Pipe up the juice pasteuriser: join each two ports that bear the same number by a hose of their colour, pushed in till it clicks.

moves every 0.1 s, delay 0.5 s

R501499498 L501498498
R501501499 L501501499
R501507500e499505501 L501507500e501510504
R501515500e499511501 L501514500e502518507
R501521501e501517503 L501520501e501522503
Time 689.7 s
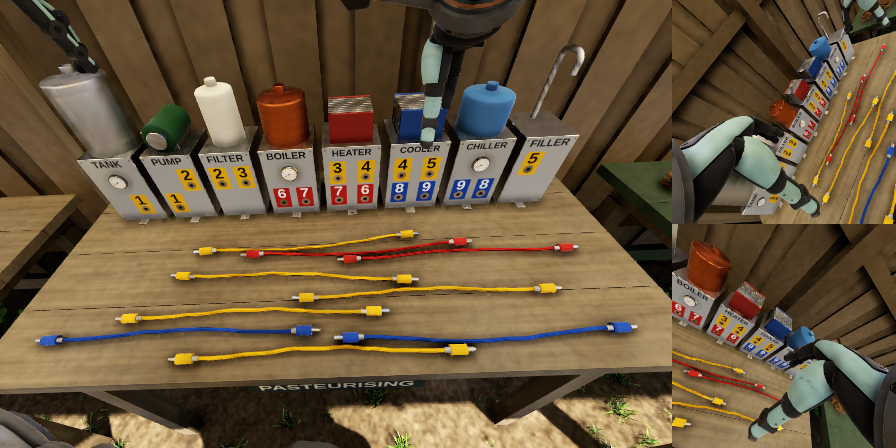C546 R526539327500600500535500594080t513490603i518589604m503590605e579498262 L435520314500600500464500407081t513510603i518411604m503410605e378529276 E521538

R502525501499500501500e502519504 L502524501499500500500e498521497
R501522499e502519504 L502522499e499519496
R501519497e501519504 L501519498e499518496
R501518497e502520505 L500518497e500518496
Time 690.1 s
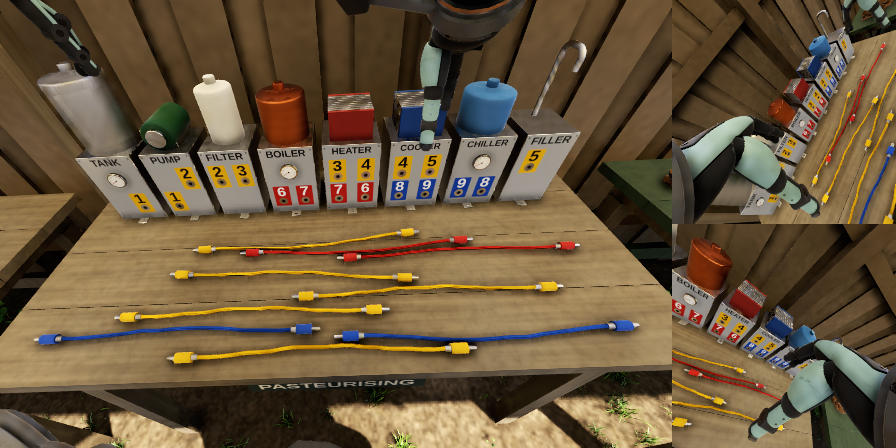C546 R525540326500600500535500594080t513490603i518589604m503590605e579497261 L435521313500600500464500407081t513510603i518411604m503410605e378529276 E521538

R500519498e502520506 L500518498e500518494
R500518499e501520506 L500518499e500517494
R501517499e502520505 L502520502499500501500e502517498
R501518498e502520505 L504525507498500502500e504520506
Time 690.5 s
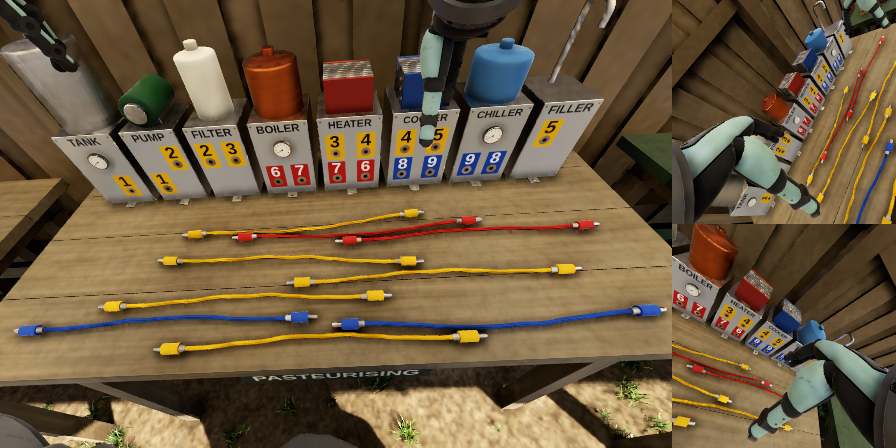C549 R523540321499600498535502594080t513490603i518589604m503590605e577493256 L433521308500600499464499407081t513510603i518411604m503410605e375527269 E521538

R500517497e501520505 L506528510497500501500e505523512
R500514497e501519504 L506527511497500501500e505523514
R500510496501500499500e500518503 L504521509497500501500e506522515
R499503495e499511500 L502511504e505514511
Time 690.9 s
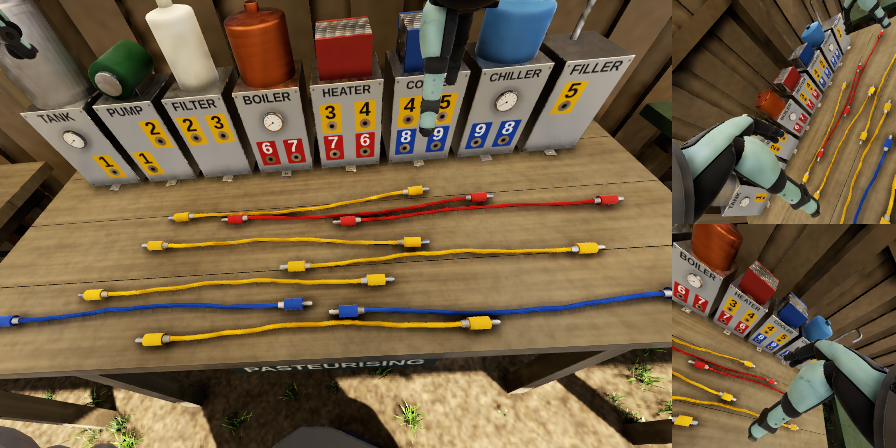C551 R521537315499600499535502594080t513490603i518589604m503590605e576490253 L430518302500600499465499406081t513510603i518411604m503410605e372523260 E521538

R500498496e498502499 L501502499
R500496497
hold
R501501499
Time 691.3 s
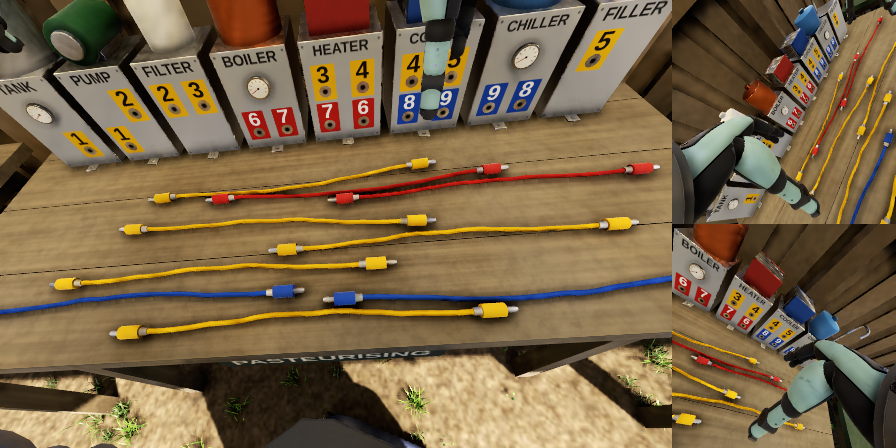C554 R518532308499600499534501594080t513490603i518589604m503590605e575486247 L429518299498600494465494406081t513510603i518411604m503410605e372520255 E521538

hold
E491495
E469483
E441468
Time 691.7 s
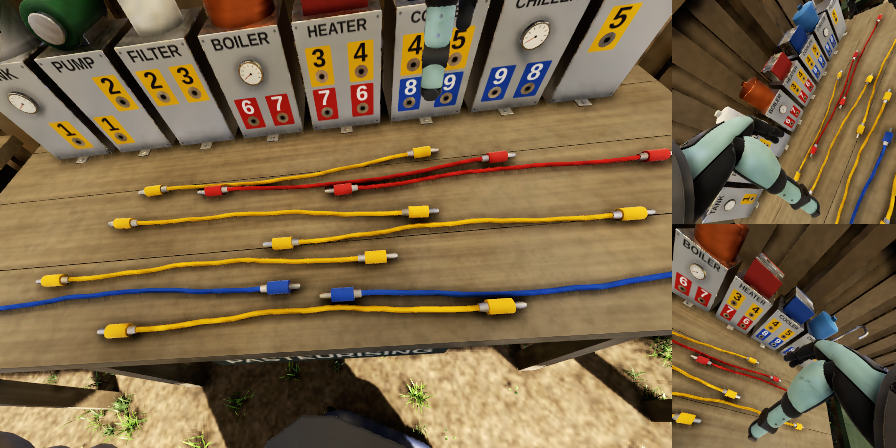C555 R516528305500600500534500594080t513490603i518589604m503590605e574484245 L429516298498600493465493406081t513510603i518411604m503410605e372520256 E521538

E424460
E429462
E454475
hold
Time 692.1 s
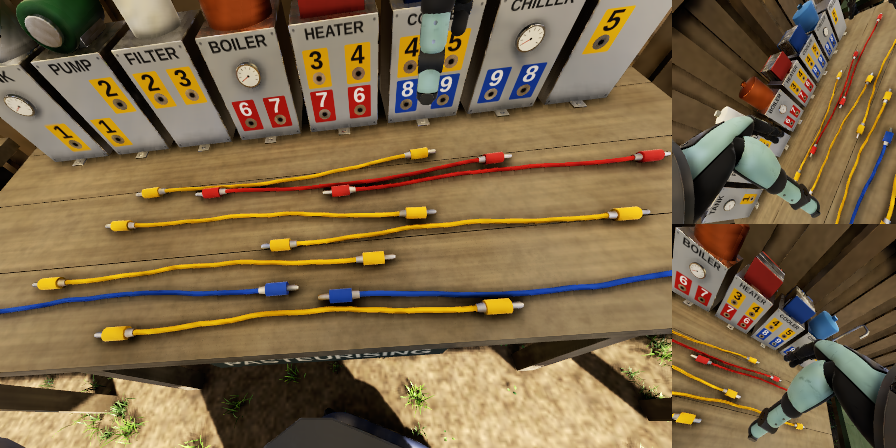C555 R515529305500600499532501595080t513490603i518589604m503590605e573485246 L427517297498600493467493406081t513510603i518411604m503410605e371520253 E520538

hold
hold
hold
hold
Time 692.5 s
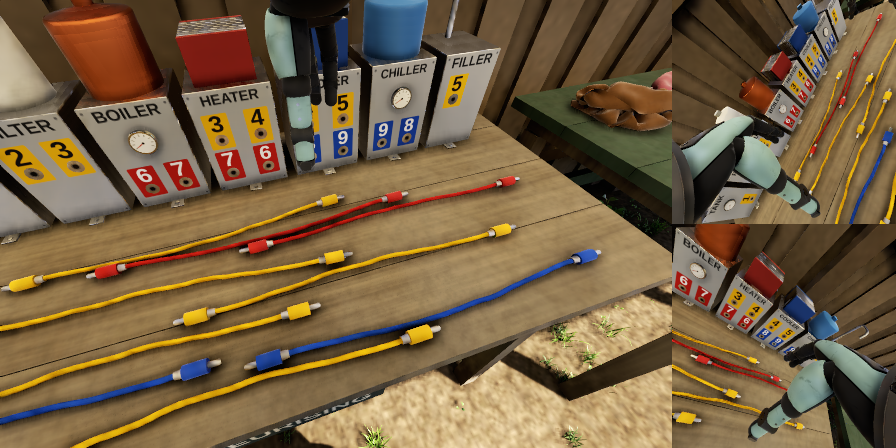C547 R493531305500600500505500600080t513490603i518589604m503590605e565487264 L411519272500600493495493400081t513510603i518411604m503410605e369523214 E503529

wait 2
R500500498500500502500
R496502496498500504500
R492504494495500508500e500504504
R487505491491500512500e502504504
R483506487488500516500e503506506
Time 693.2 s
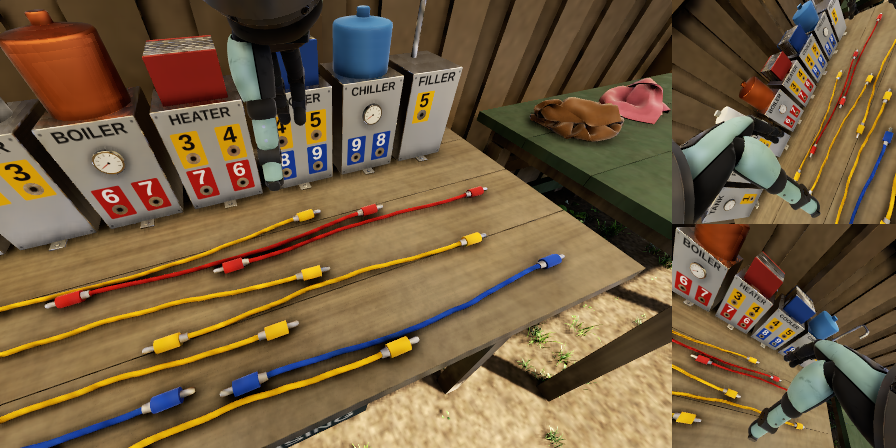C546 R489532304500600499500501600080t513490603i518589604m503590605e564488267 L409520268500600493499493400081t513510603i518411604m503410605e370523208 E500527

R478505483485501520500e505507508
R475503479481503524500e506509509
R472498476476506528500e507511510
R469491474471509532500e508513511
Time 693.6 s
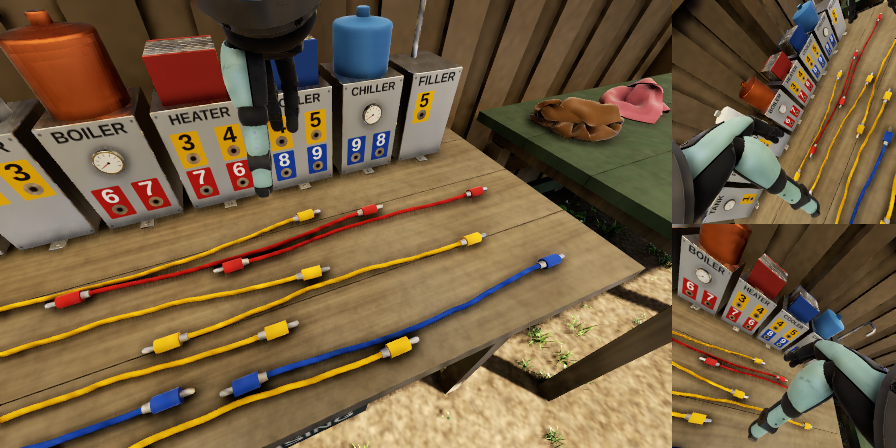C546 R487533303494600496500504600080t513490603i518589604m503590605e564489268 L409520267500600493499493400081t513510603i518411604m503410605e370523208 E500527

R468481475466512534500e508513511
R470470478460516536500e510515512
R474459486454519538500e512517512
R481451499448522538500e513518512
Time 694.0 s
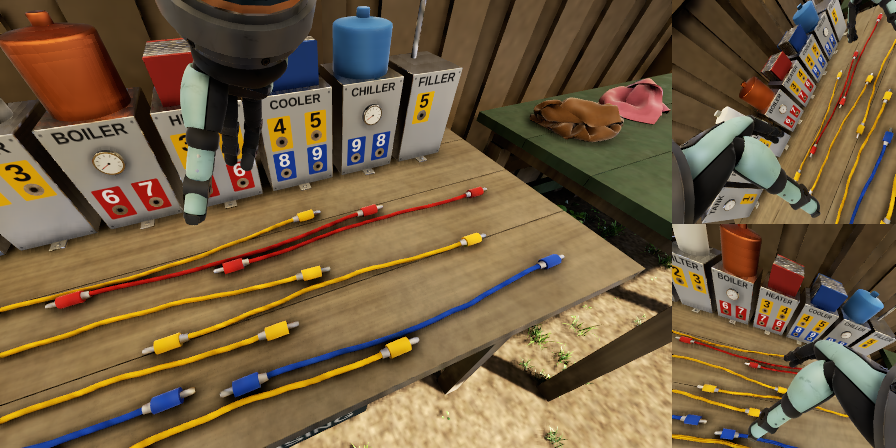C546 R474536293460587471497531595080t513490603i518589604m503590605e567492272 L409520268500600493499493400081t513510603i518411604m503410605e370523208 E500527

R491446515443525538500e514519512
R502445532438527538500e515520511
R514451548434527539500
R527464563432528539500
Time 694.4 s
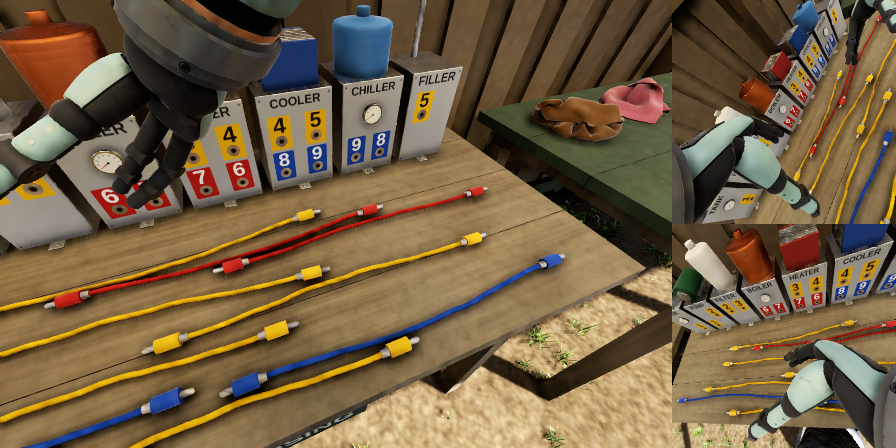C546 R460527284423540451490568572080t513490603i518589604m503590605e570496274 L409520268500600493499493400081t513510603i518411604m503410605e370523208 E500527

R539481572431529539500
R550499573431529539500
R558517569433530540500
R564533560438531539500e514520505
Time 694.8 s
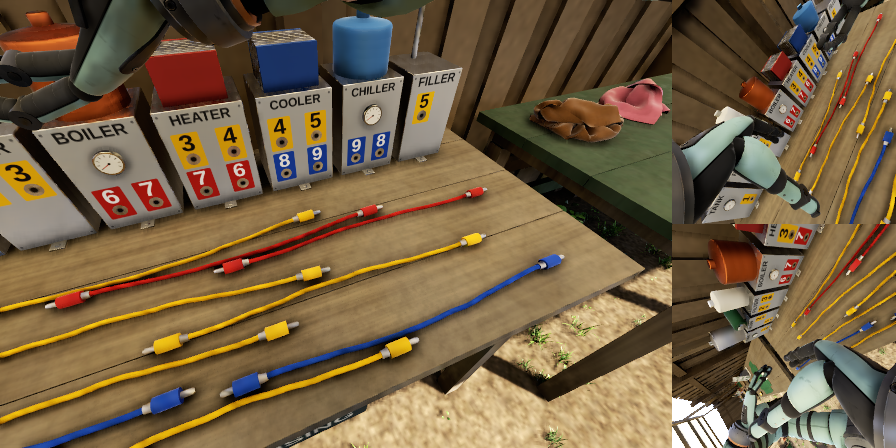C546 R454502291410458488457590509080t513490603i518589604m503590605e576503279 L409520268500600493499493400081t513510603i518411604m503410605e370523208 E500527

R566546547442533538500e513515502
R565552533447535536500e512515502
R562554517453535532500e512515501
R559552504459535528500e512515501
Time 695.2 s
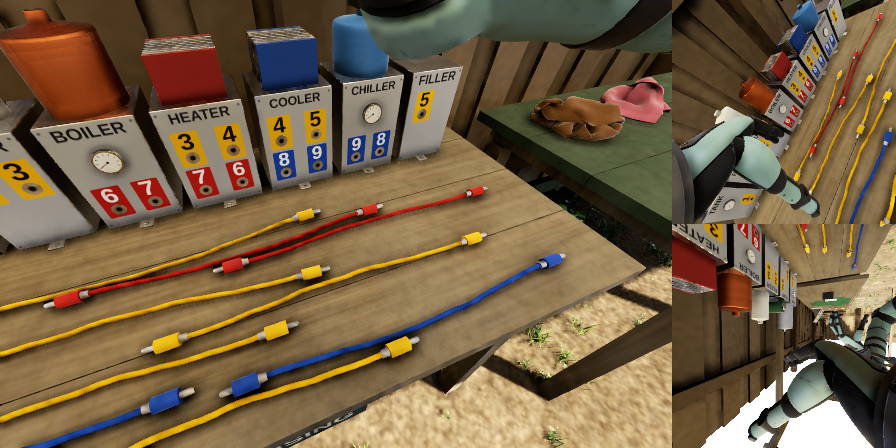C546 R471492324457452576410531469080t513490603i518589604m503590605e582510281 L409520267500600493499493400081t513510603i518411604m503410605e370523208 E500527

R554548495465535523500e509512501
R549543488470533518500e509510499
R543536483474530514500e508509499
R538528481479527510500e507509499
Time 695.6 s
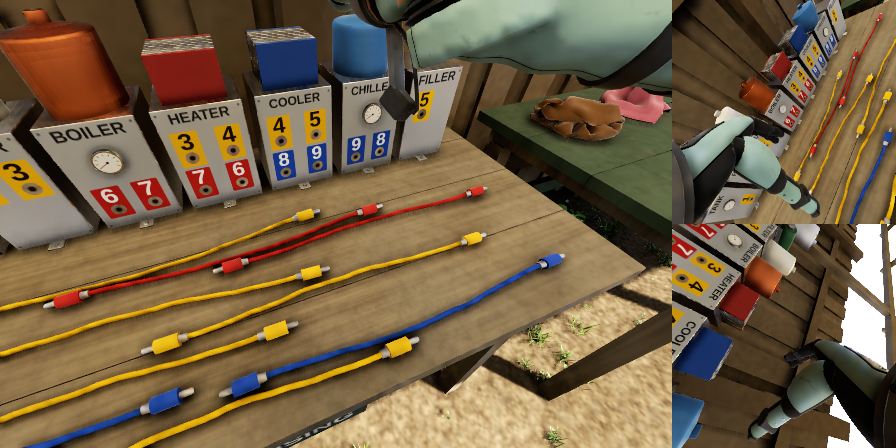C546 R501514347511527596409465521080t513490603i518589604m503590605e589518282 L409520267500600493499493400081t513510603i518411604m503410605e370523208 E500527

R533522481483524506500e506508500
R528516483486520504500e505506499
R523512485489516502500e504507500
R518509488492513501500e503505500
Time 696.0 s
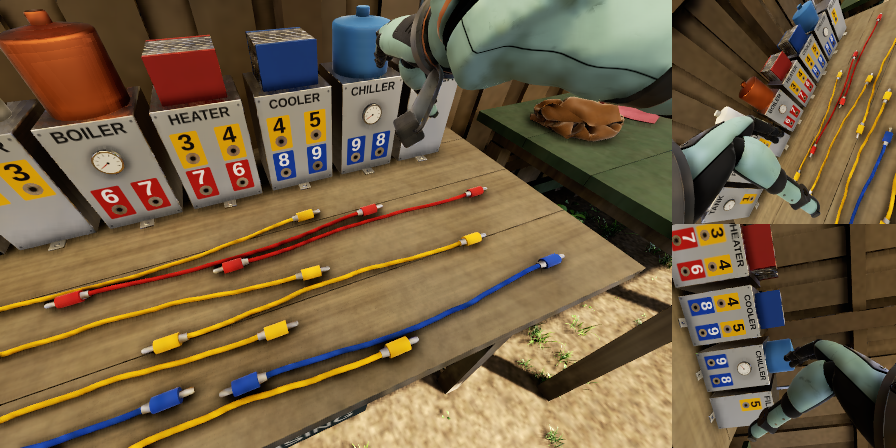C546 R525538345531578554449465579080t513490603i518589604m503590605e594524282 L409520267500600493499493400081t513510603i518411604m503410605e370523208 E500527

R513505491495509501500e501503500
R508502494497506500500e500503501
R505500496498503500500
hold
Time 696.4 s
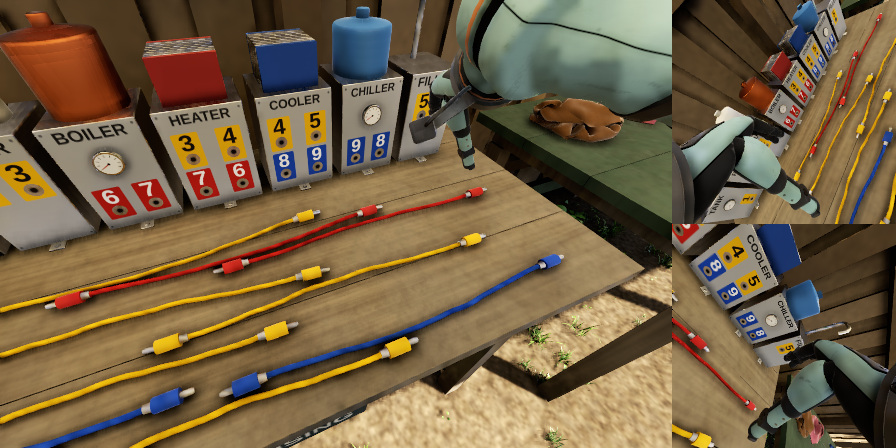C545 R540549336533592519485485598080t513490603i518589604m503590605e598527281 L409520268500600493499493400081t513510603i518411604m503410605e370523208 E500527

hold
hold
hold
R501498498
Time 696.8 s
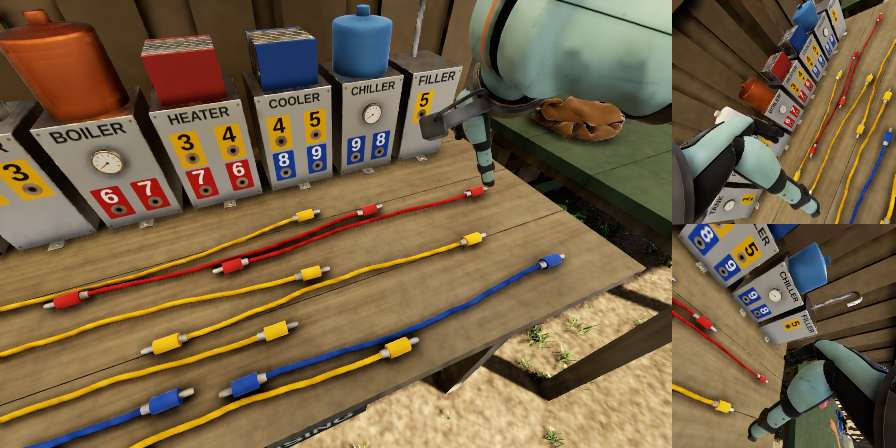C546 R545553332534594506499494600080t513490603i518589604m503590605e599528280 L409520267500600493499493400081t513510603i518411604m503410605e370523208 E500527

R501497497
hold
hold
hold
hold
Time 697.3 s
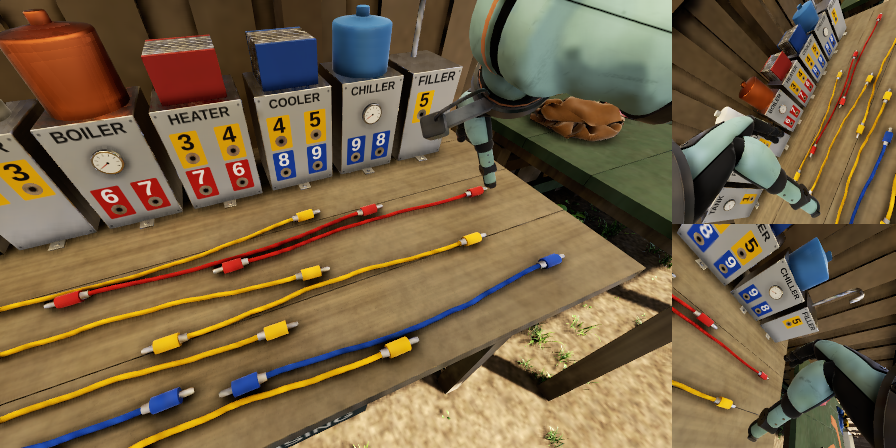C546 R546553331534594505500495600080t513490603i518589604m503590605e599528280 L409520267500600493499493400081t513510603i518411604m503410605e370523208 E500527

L500499499500499500500
L498500500
L496502501501498500500e498505503
L494503501501497499500e498507505
L493504502500497499500e498507502
L492505503501497499500e498508502
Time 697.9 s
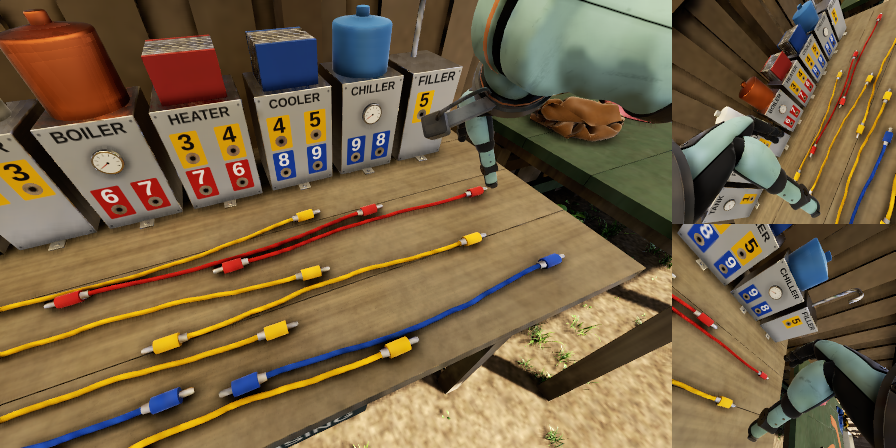C546 R546552331534594505500495600080t513490603i518589604m503590605e600528280 L409520267500600493499493400081t513510603i518411604m503410605e370523208 E500527

L491506504501496498500e497510502
L490508505501495498500e496512503
L490510506501496498500e496513505
L490512508500496498500e496515506
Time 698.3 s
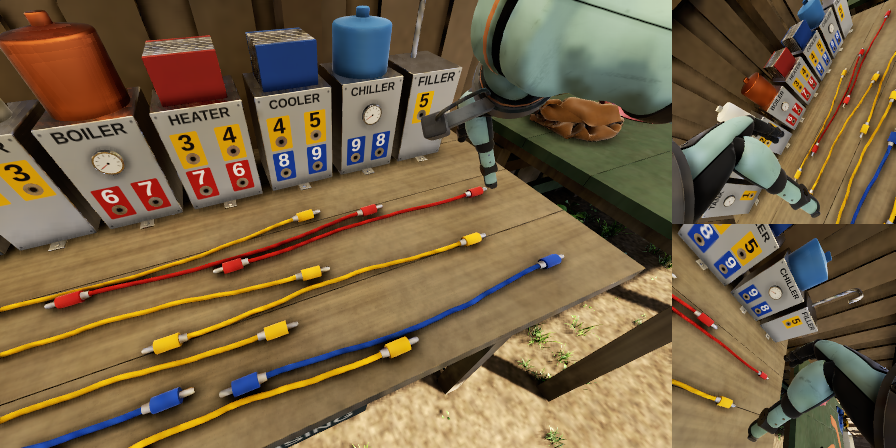C546 R546552331534594505500495600080t513490603i518589604m503590605e600528280 L407522268501600493503493400081t513510603i518411604m503410605e369525208 E500527

L490514510500496497500e496517508
L491515512500496497500e496518510
L493515514500497497500e497516513
L495516516500498497500e497517514
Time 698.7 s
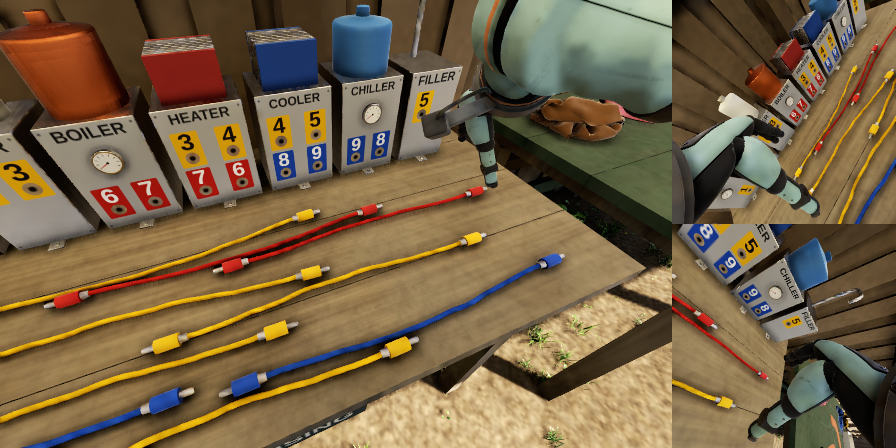C546 R546552331534594505500495600080t513490603i518589604m503590605e600528280 L402526271505600495509494401081t513510603i518411604m503410605e368530208 E500527

L498517518500498498500e498517519
L502518520499499498500e499516523
L506517522e500515525
L510516524500501500500e501513527
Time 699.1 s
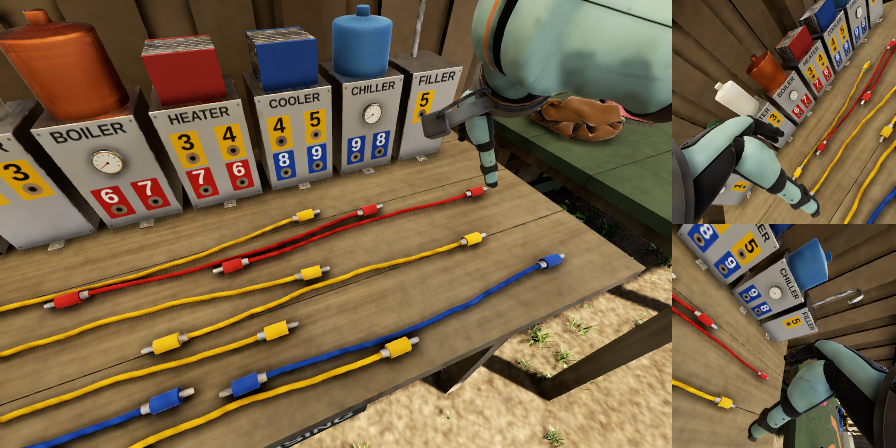C546 R546552331534594505500495600080t513490603i518589604m503590605e600528280 L398533276510599495514493401081t513510603i518411604m503410605e366537211 E500527

L514514525500502500500e502510529
Re499502501 L517512525499503501500e504507531
L520510525500504503500e507504533
L523507524501504504500e508502533
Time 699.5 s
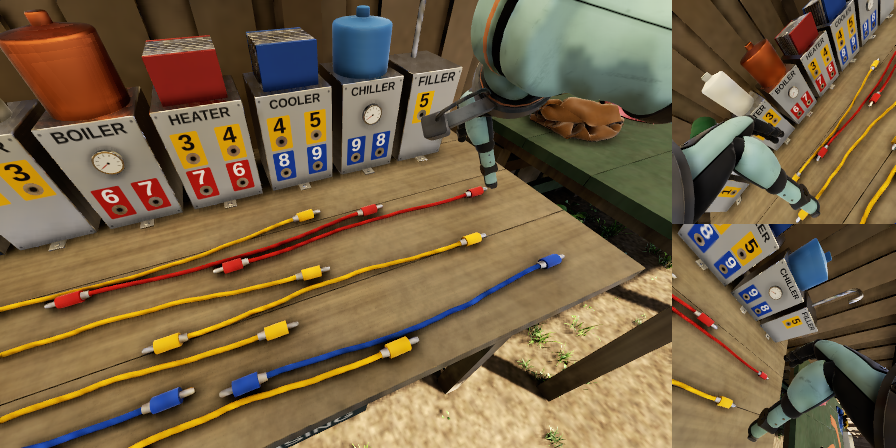C546 R546552331534594505500495600080t513490603i518589604m503590605e600528280 L397541286514599494516491402081t513510603i518411604m503410605e365546219 E500527

L525505523501504505500e509500533
L526502522501505506500e511495533
L526500520501505507500
L526497518502504508500
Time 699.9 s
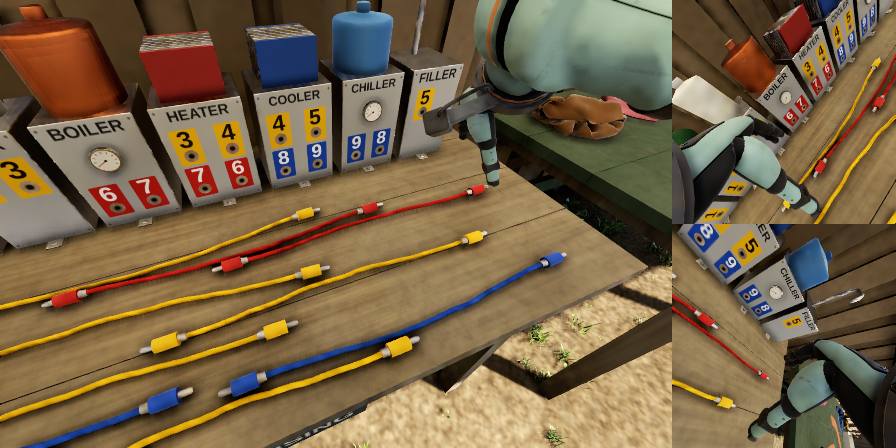C546 R546552331534594505500495600080t513490603i518589604m503590605e600528279 L403547297512599491513490401081t513510603i518411604m503410605e366549230 E500527

L524495515503504508500e513488526
L522494513503504508500e511486520
L520493511504503509500e513483519
L518492509504502509500e512485517
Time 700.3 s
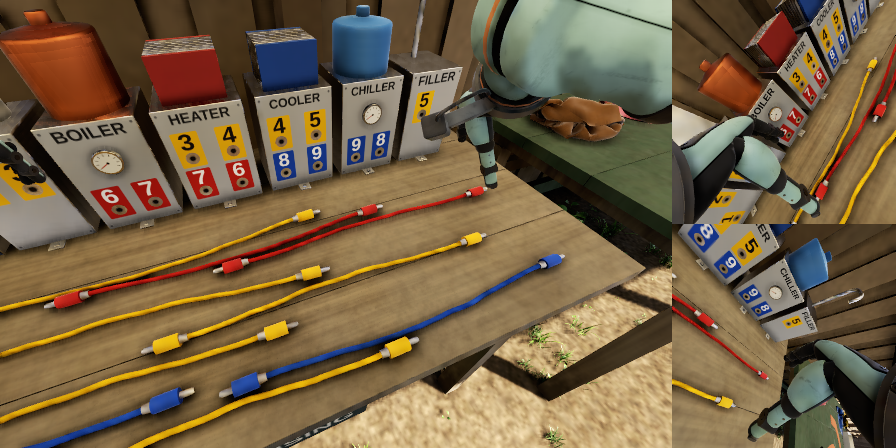C546 R546552331534594505500495600080t513490603i518589604m503590605e600528280 L414550308503600491507491401081t513510603i518411604m503410605e370548245 E500527

L515492508504502509500e512485515
L513491507504502508500e511484512
L510491505503501507500e509485509
Re499500501 L508492503503500506500e508487507
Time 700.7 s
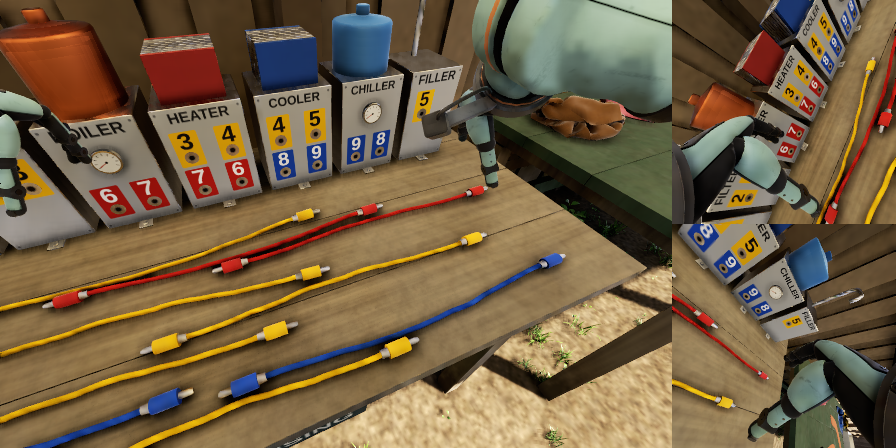C546 R546552331534594505500495600080t513490603i518589604m503590605e600528279 L423549315489599495502495400081t513510603i518411604m503410605e375541255 E500527

L506493502503500506500e507489505
L504494502502500505500e507493506
L503493501502500503500e504494503
L503496499501500502500e502497502
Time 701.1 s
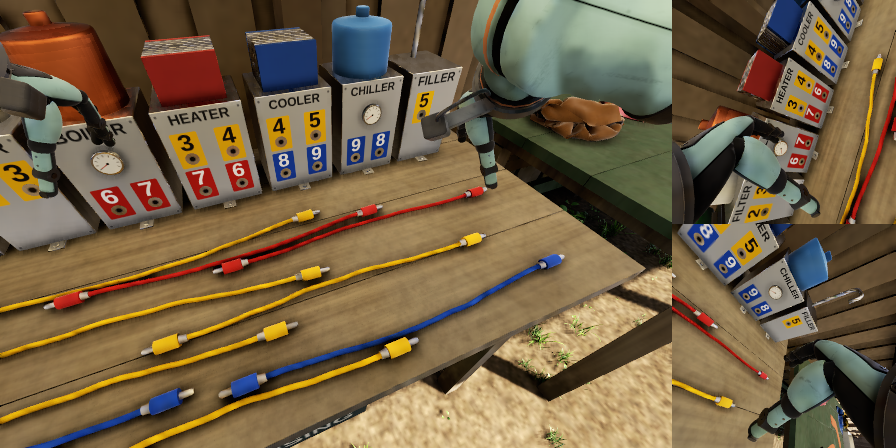C546 R546553331534594505500495600080t513490603i518589604m503590605e600528279 L429546320475597500500501400081t513510603i518411604m503410605e380533261 E500527

L502496499501500501500e502498502
hold
L500498499
hold
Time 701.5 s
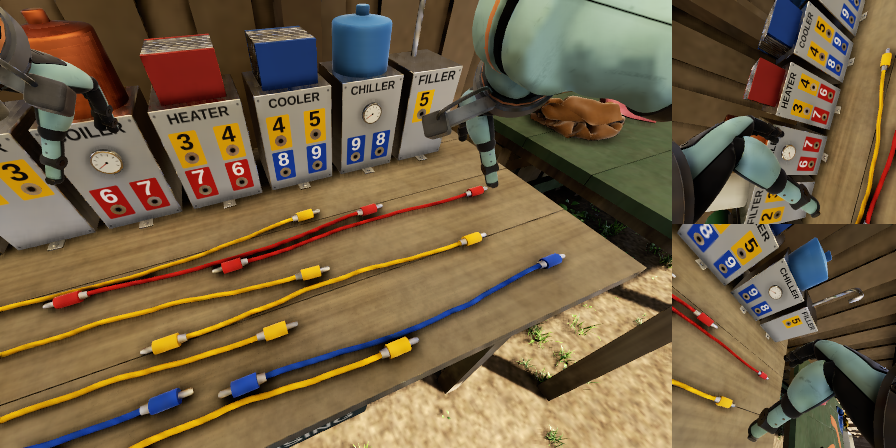C546 R546552331534594505500495600080t513490603i518589604m503590605e600527279 L431543321467594504500504400081t513510603i518411604m503410605e383527262 E500527

hold
hold
hold
L501497498
hold
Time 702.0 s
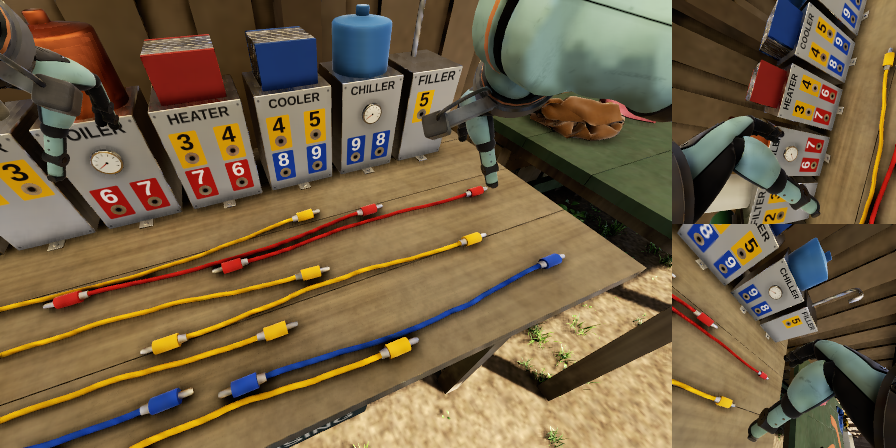C546 R546552331534594505500495600080t513490603i518589604m503590605e600527279 L431543321466594505500505400081t513510603i518411604m503410605e384526262 E500527

hold
R499505502t500501500i500499500m500499500 L502507498t500499500i500501500m500501500
R497512506500499500500t500506501i500494501m500493500 L503518499t500494501i500506501m500507500
R494519510t500511501i500488501m500488500e494521510 L504528500500499500500t500489501i500512501m500512500
R493525513500498500500t500515501i500486501m500488500 L505535499500498500500t500485501i500514501m500512500
R492529514t500513500i500488500m500488500 L506540499500498500500t500487500i500512500m500512500
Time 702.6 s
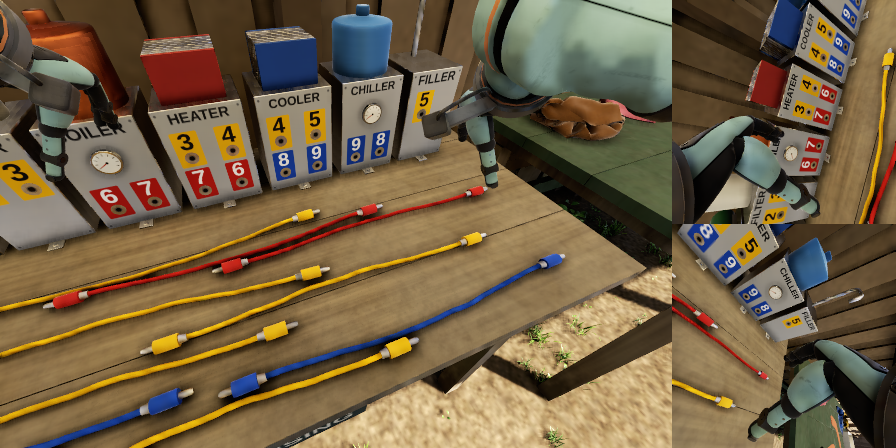C546 R546552331534594505500495600080t513490603i518589604m503590605e600527279 L431542321466594505500505400081t513510603i518411604m503410605e384525262 E500527

R492530515501498500500t500512500i500489500m500488500 L506542499500498500500t500488500i500511500m500512500
R492528514501498500500t500512500i500489500m500488500 L506540499t500488500i500511500m500512500
R493524511501498500500t500513500i500489500m500488500 L505534499500499500500t500487500i500511500m500512500
R495516507t500512500i500489500m500488500 L504524499t500488500i500511500m500512500
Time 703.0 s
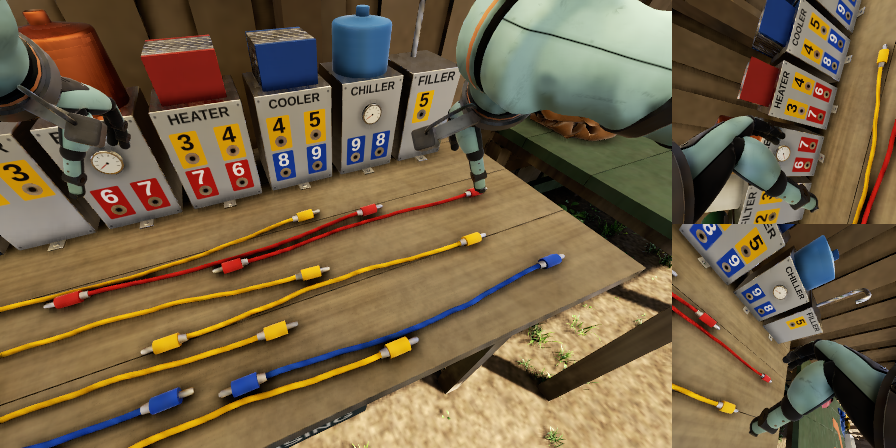C546 R544558334534594505499495600076t513495604i518583605m503584605e598532282 L432550321466594505501505400076t513505604i518417605m504416605e383528263 E500527

R497510504500499500500t500504499i500497499m500499499 L503515498500499500500t500496499i500503499m500501499
R499504501t500499500i500498500m500499500 L502506498t500501500i500502500m500501500
Rt500502500i500497500m500497500 Lt500498500i500503500m500503500
Rt500505500i500495500m500496500 Lt500495500i500505500m500504500
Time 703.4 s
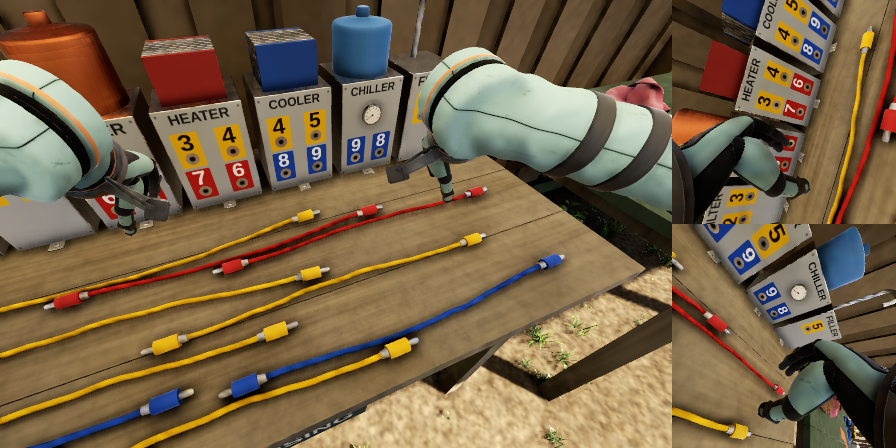C546 R541572341534594506496495600046t513510605i518568606m503569605e595542285 L435569321466594503504505400046t513490605i518432606m504431605e383536265 E500527

Rt500501500i500498500m500499500 Lt500499500i500502500m500501500
Rt500502500i500498500m500499500 Lt500498500i500502500m500501500 B500500501
Rt501509498i500494498m500496499 Lt500491498i500506498m500504499 B500500509
Rt500502500i500498500m500499500 Lt500498500i500502500m500501500 B500500524
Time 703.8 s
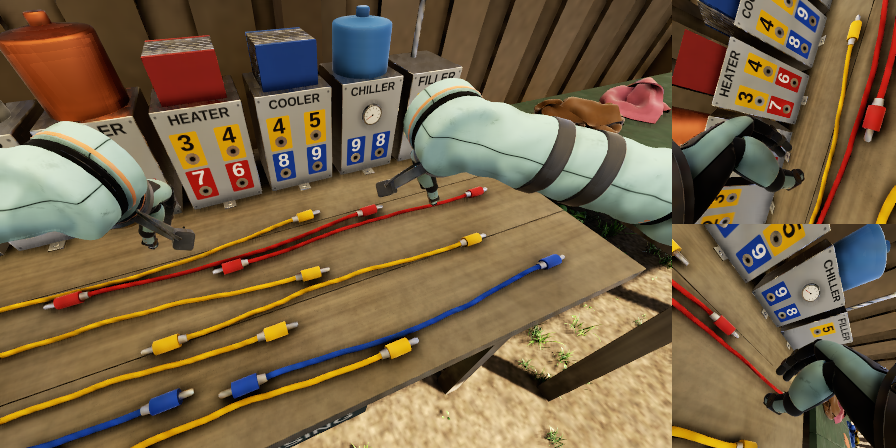C546 R539577344534594506495495600029t513519604i518560605m503562605e593547287 L436578321465594503505505400029t513481604i518440605m504438605e383539267 E500527

Rt500499500i500502500m500499500 Lt500501500i500498500m500501500 B500500540
Rt499496501i500504501 Li500496501 B500500552
R499498499 B500500561
B500500565
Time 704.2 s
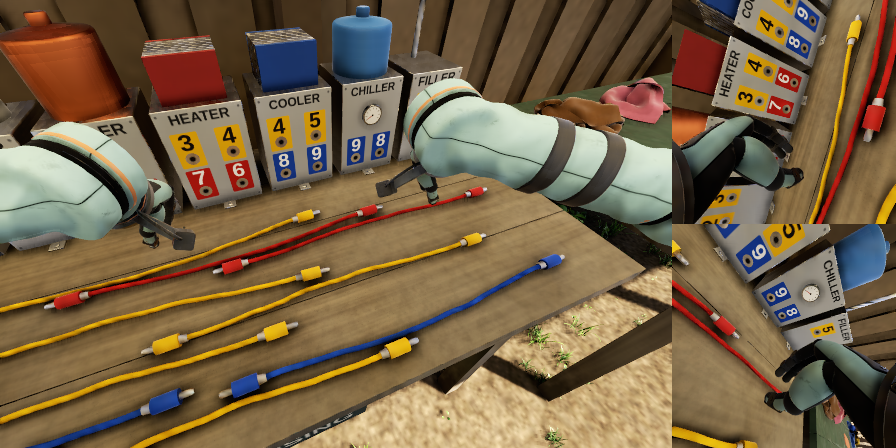C546 R539577344534594507495495600024t513521604i518556605m503559605e593547287 L436578321465594503505505400024t513479604i518444605m504441605e383539267 E500527

B500500565
B500500559
B500500549
B500500535
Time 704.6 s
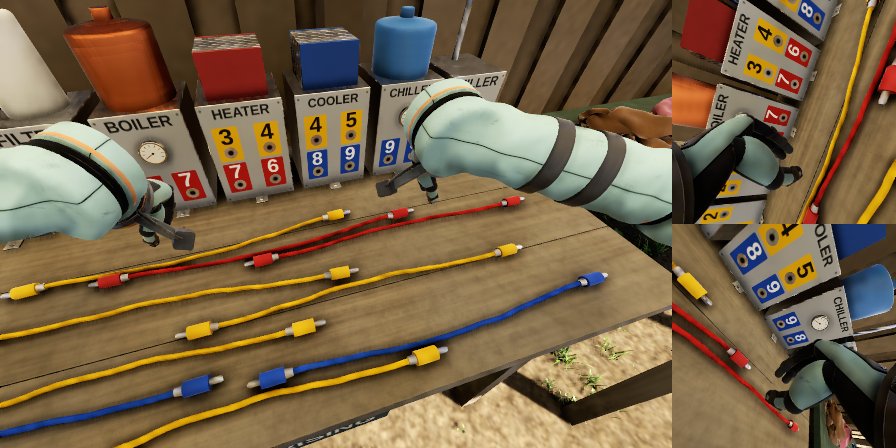C546 R539577344534594507495495600021t513523604i518556605m504557605e593547287 L436577321465594503505505400021t513477604i518444605m504443605e383539267 E500527

B500500519
hold
hold
hold
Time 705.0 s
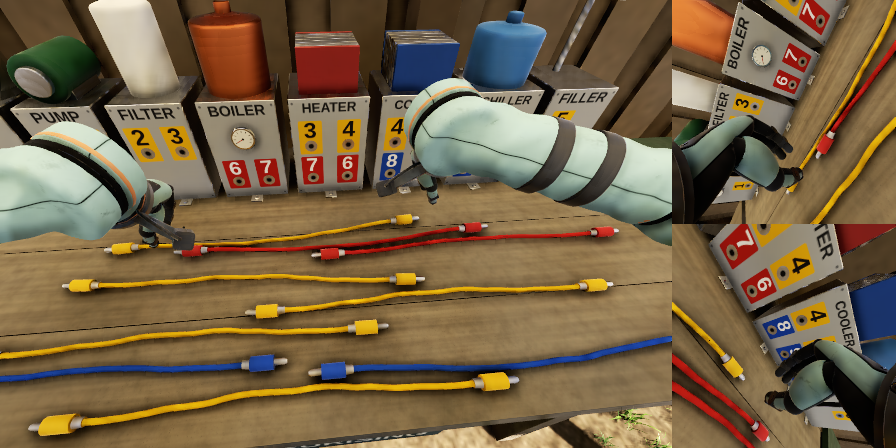C546 R539577344534594506495495600022t513522605i518556605m504557605e593547287 L436578321466594503505505400022t513478604i518444605m504443605e383539267 E500527

hold
hold
hold
hold
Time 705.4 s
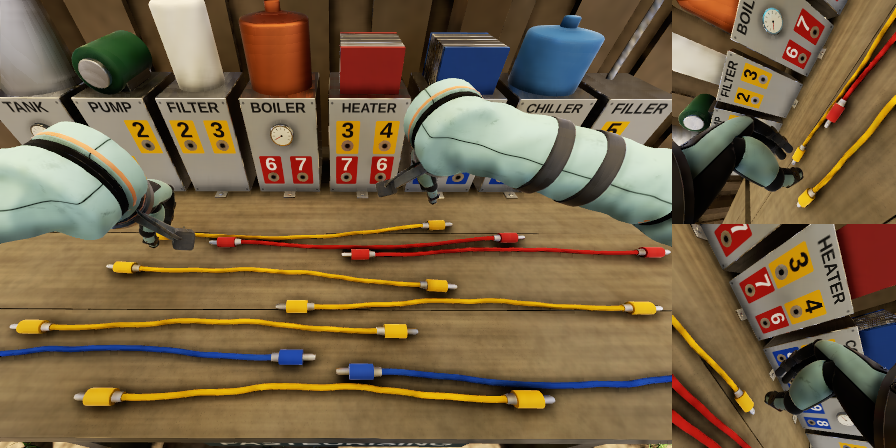C546 R539577344534594507495495600022t513522605i518556605m504557605e593547287 L436578321466594503505505400022t513478604i518444605m504443605e384539267 E500527

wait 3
R500499498 L496499510
R500500497 L491500522
R499505497 L487505530
R499511497 L486511533
R499514498 L489514524
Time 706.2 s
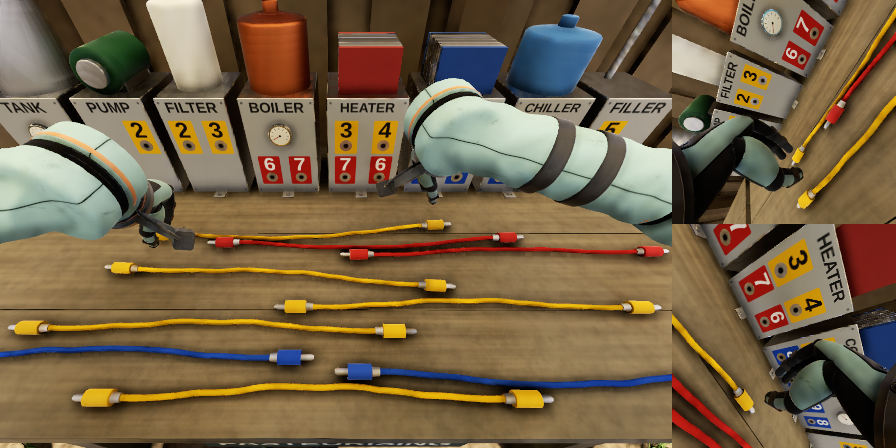C546 R539577344534594507495495600022t513522605i518556605m504557605e593547287 L436578321465594503505505400022t513478604i518444605m504443605e383539267 E500527

R500513499 L495513512501500500500
R501507498 L499507503
hold
hold
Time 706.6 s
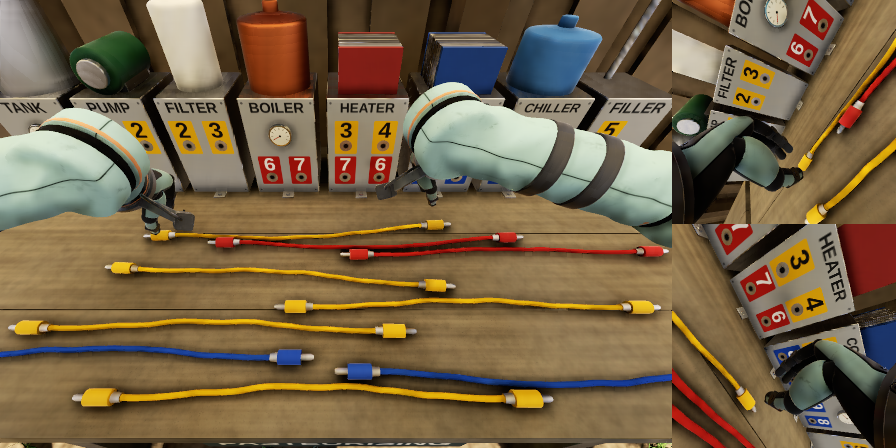C546 R539579343534594507495495600022t513522605i518556605m504557605e593547287 L432579330466594502505504400022t513478604i518444605m504443605e384542268 E500527

R500498499
hold
hold
R500498499
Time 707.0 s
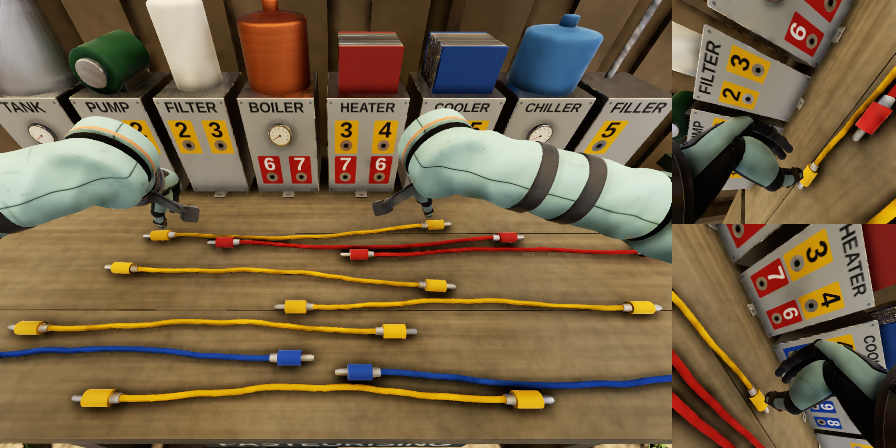C546 R539584343534594507495495600022t513522605i518556605m504557605e594550286 L429585337466594503505505400022t513478604i518444605m504443605e384547269 E500527

hold
R500498499
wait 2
R503506499 L498506499
R506514499 L495514500
R506518499 L495518500
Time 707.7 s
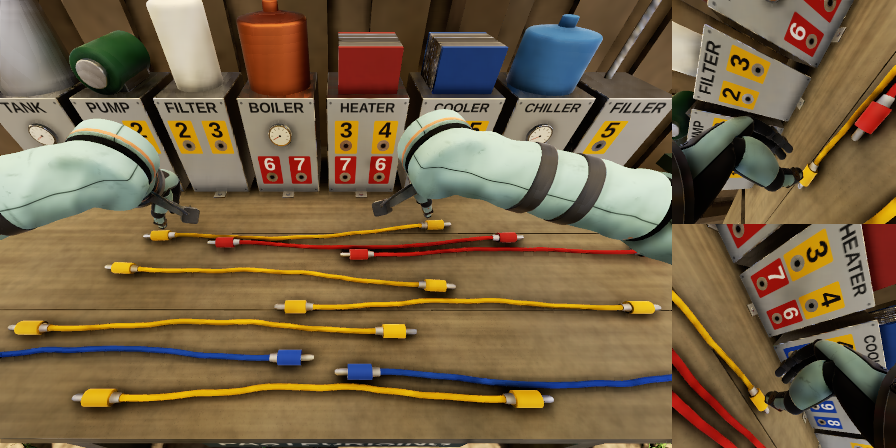C546 R539584343534594507495495600022t513522605i518556605m504557605e593551287 L429585337466594503505505400022t513478604i518444605m504443605e384547269 E500527

R504520499500499501500 L496519499
R503517499 L498516499
R502512499 L500511499
R500507499 L500507499
R500503499 L500503499
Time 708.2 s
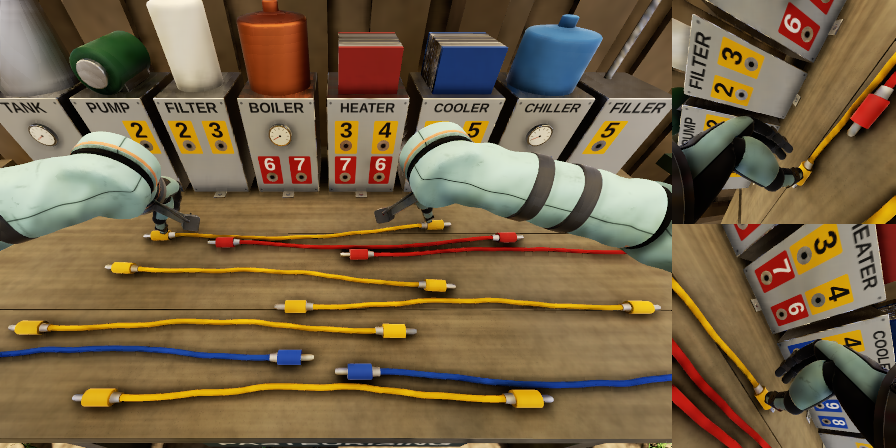C546 R540589343534594506495495600022t513522605i518556605m504557605e594553286 L428589338466594503506505400022t513478604i518444605m504443605e384548268 E500527

hold
hold
hold
Rt500506500i500495500m500495500 Lt500495500i500505500m500505500
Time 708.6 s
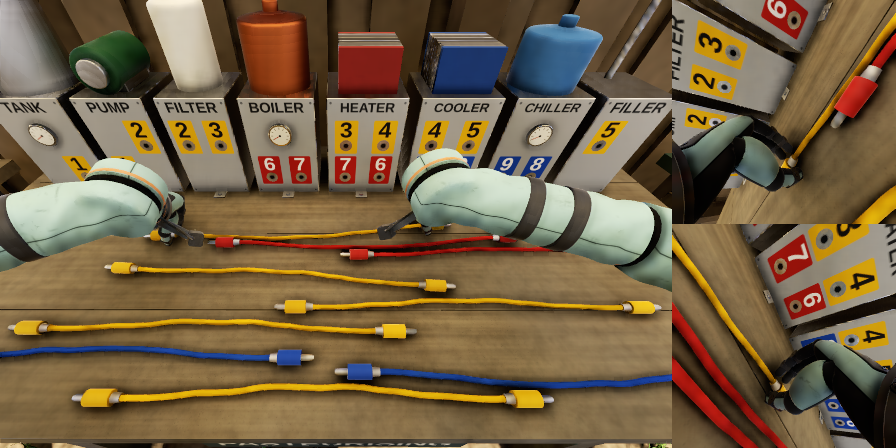C546 R541596343533594507494495600022t513522605i518556605m504557605e596558285 L427597338466594503505505400022t513478604i518444605m504443605e383552268 E500527

hold
Ri500495500 Li500505500
Rt500505500i500494500m500495500 Lt500496500i500507499m500505500
Rt500505500i500494500m500499500 Lm500505500
Rt500499500i500493500m500501500 Lt500501500i500507500m500499500
